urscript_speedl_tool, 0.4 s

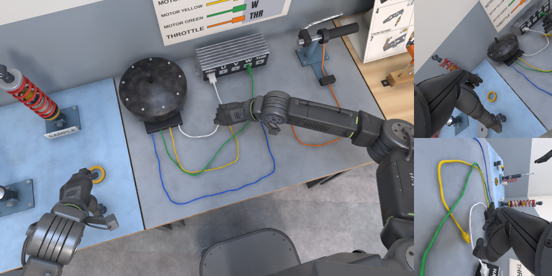R 32 850 384, -23 80 56, -92 0 -39, 11, tips 14 23 90, 14 56 92, 6 37 62, -8 34 56, -18 32 50. L -271 675 106, 0 100 0, 28 0 -96, 81, tips 13 10 103, 18 -89 104, 3 -90 105, -11 -90 102, -24 -88 86. Base. Camera 1678, -3 94 34, 100 3 0

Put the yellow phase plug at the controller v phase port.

speedl(in_tool([0.003, 0.001, 0.002, 0.00, 0.00, 0.00]), a=5) # right
rq_move(220) # right
set_thumb([0.000, 0.000, 0.000]) # right
set_index([0.000, 0.000, 0.000]) # right
set_middle([0.000, 0.000, 0.000]) # right
set_ring([0.000, 0.000, 0.000]) # right
set_little([0.000, 0.000, 0.000]) # right
speedl(in_tool([0.000, 0.000, 0.000, 0.00, 0.00, 0.00]), a=5) # left
rq_move(0) # left
set_thumb([0.000, 0.000, 0.000]) # left
set_index([0.000, 0.000, 0.000]) # left
set_middle([0.000, 0.000, 0.000]) # left
set_ring([0.000, 0.000, 0.000]) # left
set_little([0.000, 0.000, 0.000]) # left
set_base([0.000, 0.000, 0.000])
